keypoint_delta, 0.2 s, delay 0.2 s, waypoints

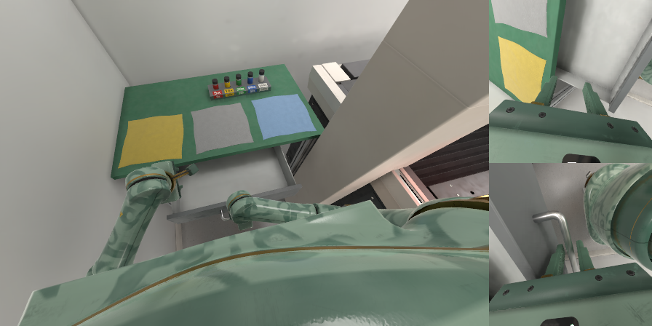R -9 666 128, -1 100 9, 24 9 -97, 24. L -230 514 220, -12 87 48, 21 49 -85, 50. Base. Camera 1351, 0 88 48, 100 0 0

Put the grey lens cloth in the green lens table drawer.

R500464498500499502499500502 L508498555508505469505522476
